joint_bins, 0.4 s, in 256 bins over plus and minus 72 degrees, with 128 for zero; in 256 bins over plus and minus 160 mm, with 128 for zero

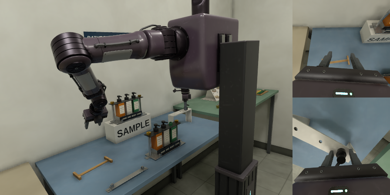R joints 79 50 -123 48 -52 20 -117, 516 -516 135, 0 0 -100, 57 -82 0, 50. L joints 85 80 -118 117 -19 -27 -81, 506 313 245, 63 -9 -77, -14 -99 0, 60. Torso joints 920. Base. Camera -396 737 589, 72 -65 -22, -68 -73 -7

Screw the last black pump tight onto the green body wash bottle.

128 127 128 127 128 129 128 60 128 128 128 128 128 128 128 138 128 128 128 128
